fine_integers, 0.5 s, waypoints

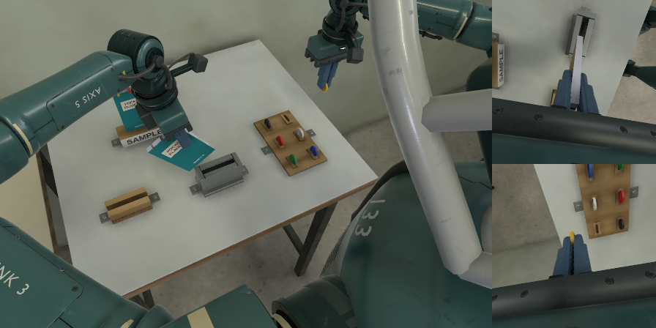R 525 -242 955, 0 2 -100, 1 100 2, 4. L 489 117 980, 0 -20 -98, -100 1 -1, 10. Base. Camera 53 215 1492, 52 -28 -81, -46 -89 2
52543,-24250,95529,217,31411,305,358,48909,11750,98028,21085,-21227,2221,961,0,0,0

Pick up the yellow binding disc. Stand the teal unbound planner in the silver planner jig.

52624,-24185,95526,213,31408,297,0,48163,3340,97020,23498,-23729,-3620,48,-2,-1,0
